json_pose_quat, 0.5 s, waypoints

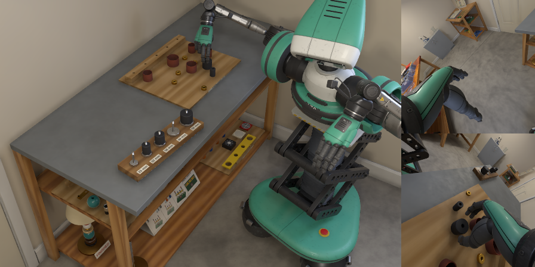R 82 -626 72, 0 -1 -100, 82 57 0, 56, tips 15 11 125, 24 82 125, 6 82 125, -10 40 66, -21 39 59. L 440 250 308, 0 0 -100, -100 0 0, 96, tips 15 12 123, 21 -106 124, 4 -106 125, -13 -107 122, -28 -104 102. Base. Camera 1440 750 1337, -52 -54 -67, -73 69 1
{"right": {"position": [0.082, -0.626, 0.072], "rotation": [0.003, 0.461, 0.887, -0.004], "gripper": 0.056, "thumb": [0.015, 0.011, 0.125], "index": [0.024, 0.082, 0.125], "middle": [0.006, 0.082, 0.125], "ring": [-0.010, 0.040, 0.066], "little": [-0.021, 0.039, 0.059]}, "left": {"position": [0.440, 0.250, 0.308], "rotation": [0.000, 0.707, -0.707, 0.000], "gripper": 0.096, "thumb": [0.015, 0.012, 0.123], "index": [0.021, -0.106, 0.124], "middle": [0.004, -0.106, 0.125], "ring": [-0.013, -0.107, 0.122], "little": [-0.028, -0.104, 0.102]}, "base": [0.000, 0.000, 0.000]}

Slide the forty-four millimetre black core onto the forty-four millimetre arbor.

{"right": {"position": [0.082, -0.626, 0.043], "rotation": [0.003, 0.461, 0.887, -0.003], "index": [0.024, 0.083, 0.125], "little": [-0.021, 0.040, 0.059]}, "left": {"position": [0.441, 0.250, 0.308]}}
